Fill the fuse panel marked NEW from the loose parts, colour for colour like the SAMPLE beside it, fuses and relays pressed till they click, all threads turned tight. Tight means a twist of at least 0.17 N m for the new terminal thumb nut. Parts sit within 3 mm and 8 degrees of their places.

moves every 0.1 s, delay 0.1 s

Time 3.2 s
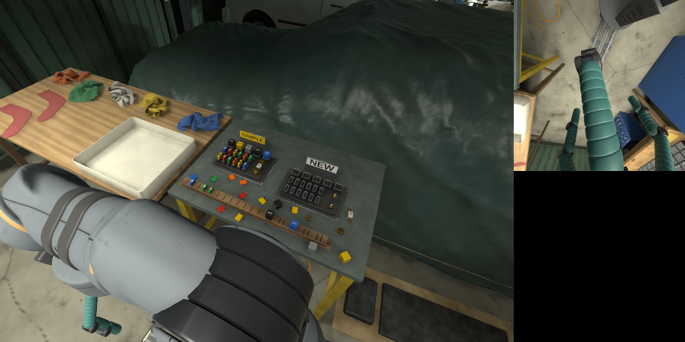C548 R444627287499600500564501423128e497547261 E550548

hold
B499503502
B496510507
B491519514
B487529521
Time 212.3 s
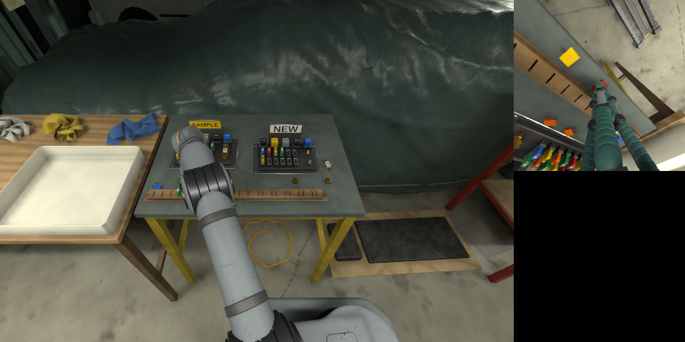C549 R455683374500600500499500400005e477593321 E500549

hold
hold
hold
hold
hold
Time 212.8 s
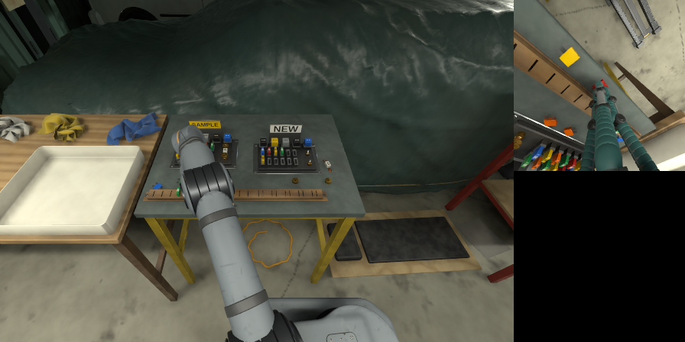C549 R456682374500600500499500400006e477593321 E500549

R500502500
R500503499500501500500
R501503498500506500500
R502503497500512500500
R504503496500521500500
R506503494499527499500
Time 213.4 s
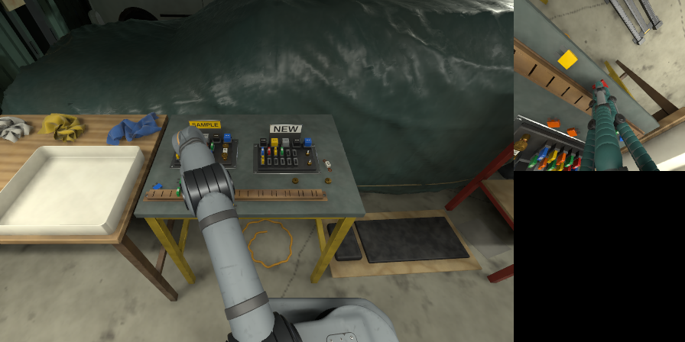C549 R456683374499600500491500400005e477593320 E500549

R506503495499524499500
R504503497499517499500
R503503498500509500500
hold
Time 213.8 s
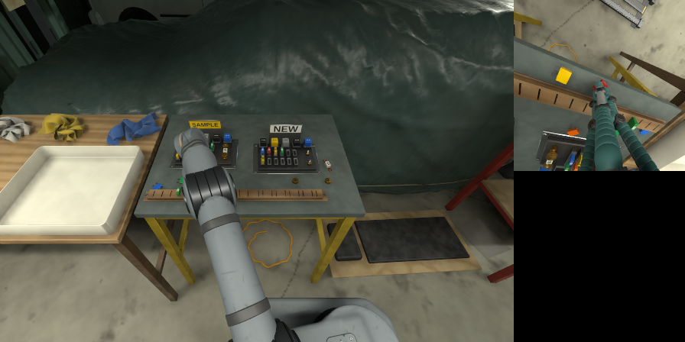C549 R457683372500600500460500409005e478593319 E500549

hold
R501503499499500499500
hold
hold
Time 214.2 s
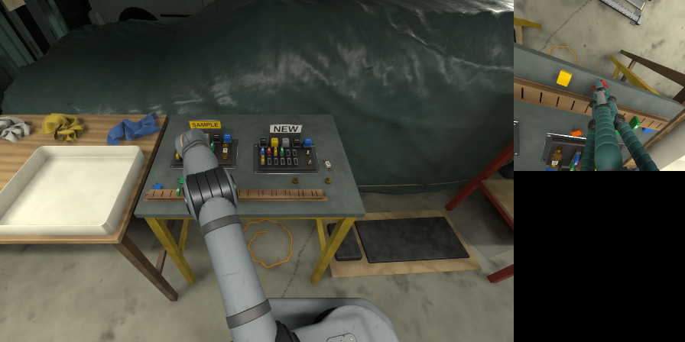C549 R458683372499600501457500410005e478593318 E500549

R500494500
R500485500500497500500
R500477500501488501500
R501477500501479502500
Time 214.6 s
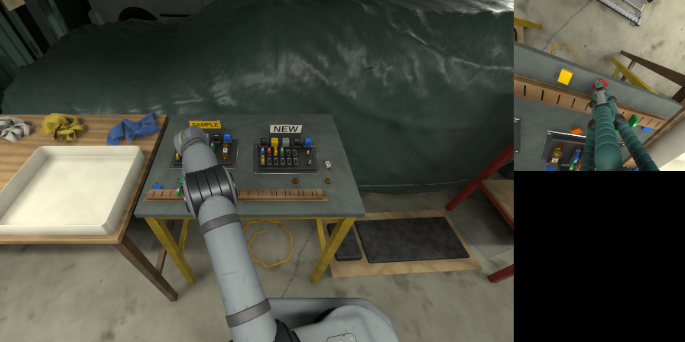C549 R458680371500600500458500409006e478591318 E500549

R501485500502469503500
R500496500503461503538e506485495
R500500499504457503500e506483496
R500500500505456502500e505481498
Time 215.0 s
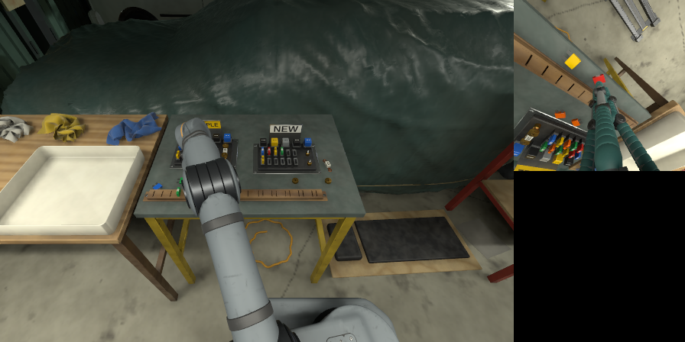C549 R458673371495600503501503400006e480583316 E500549

R501499500506455502500
R501500500506456502500
R501500500507456502500e507487499
R500500499508455501500
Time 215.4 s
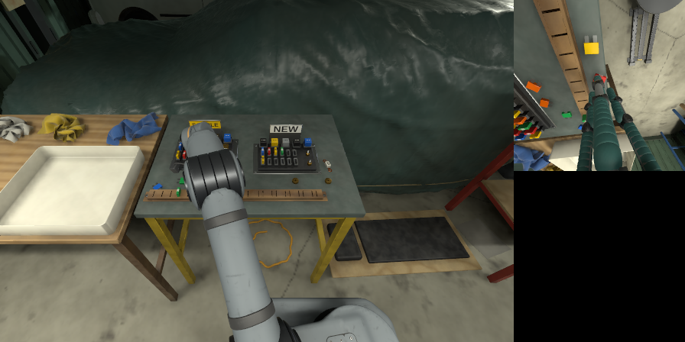C549 R458673371490599507561512422035e483577315 E500549

R500500500509456500500
R500500499509456500500
R501500499509456500500e506491501
R501500500510457500500
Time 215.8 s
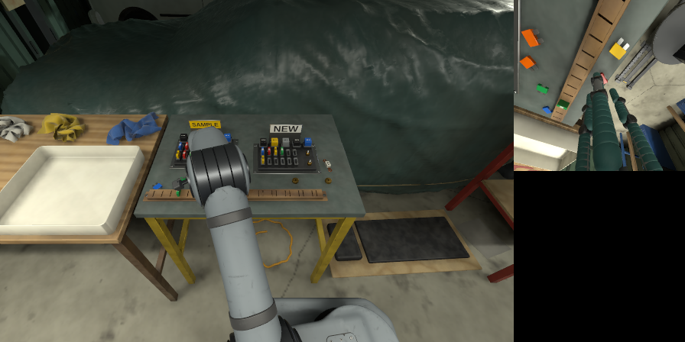C549 R458673371484598511596518478044e485573313 E500549

R501500501511457499500
R501500499512456498500e506493497
R500500499513457498500
R500500500513457498500
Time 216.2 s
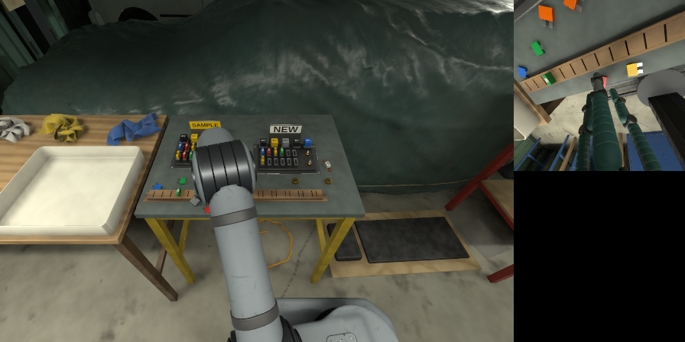C549 R459673371477596515589514543044e488570313 E500549

R500500500514457497500e505496499
R501500499515458497500
R501503499514461497500e506498499
R500506499513465497500
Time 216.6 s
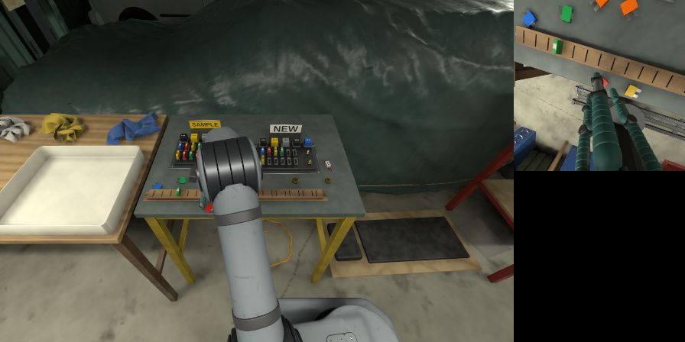C549 R459673371471594519547496588044e490568311 E500549

R500506501509475497500e502501503
R500505500506486498500e500500504
R501504500503494499500
hold
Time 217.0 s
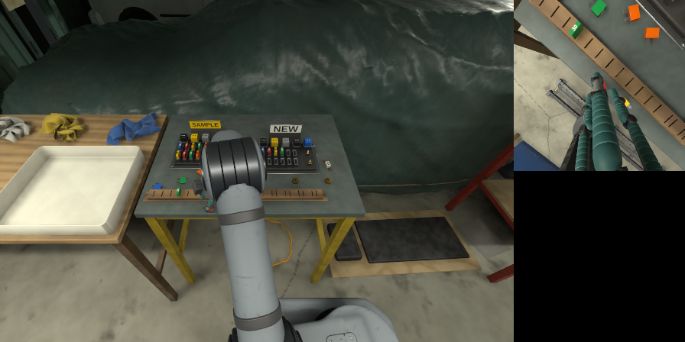C549 R459676371468592521510482598044e491569312 E500549

hold
hold
hold
R499502500500498500500
R499505500500496501500
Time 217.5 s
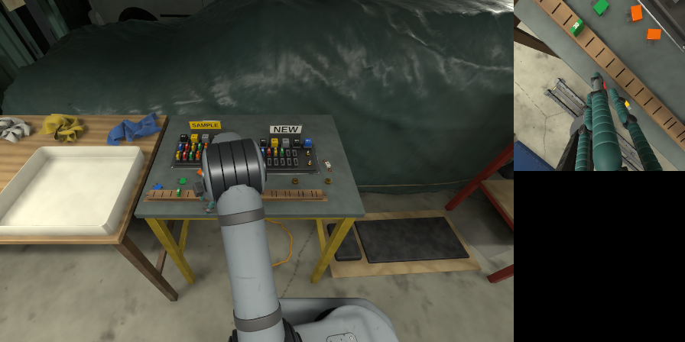C549 R459677371468592521508481598044e491569312 E500549

R497509502500496501500
R496511503500497500500
R495510502500498500500
R497508502
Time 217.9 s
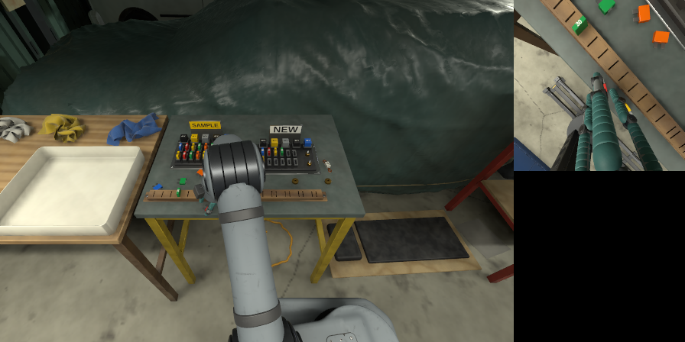C549 R458681371466592519503481598044e491572315 E500549

R499505501
R500503500
hold
R500501500
